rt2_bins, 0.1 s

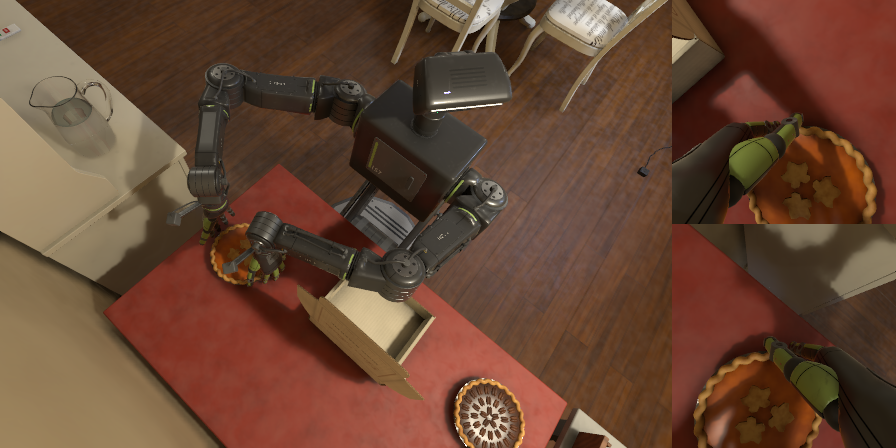R 495 -216 73, 2 67 -74, 3 -74 -67, 33, tips 69 88 87, 32 131 110, 6 141 114, -21 133 109, -46 112 94. L 491 -146 71, 4 -66 -75, -2 -75 66, 31, tips 68 -88 86, 31 -126 113, 6 -141 114, -21 -133 109, -45 -109 98. Base. Camera 644 163 1005, -37 -20 -91, -65 75 10

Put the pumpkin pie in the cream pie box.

0 128 128 128 128 128 128 167 128 128 128 128 128 128 128 128 128 128 128 128 128 128 128 128 128 128 128 128 128 171 128 128 128 128 128 128 128 128 128 128 128 128 128 129 129 128 128 128
